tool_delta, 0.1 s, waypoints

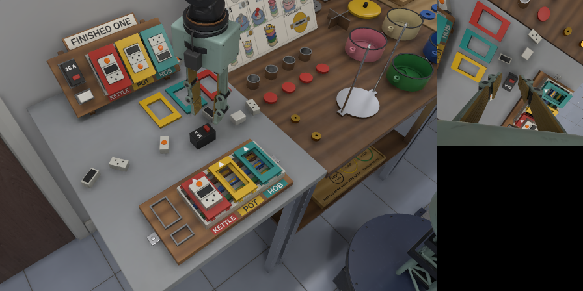R -21 655 619, 0 100 -2, 86 -1 -51, 52. Base. Camera 747, 1 79 61, 100 -1 0

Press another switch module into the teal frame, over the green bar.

R526487510501502518500 B500500500
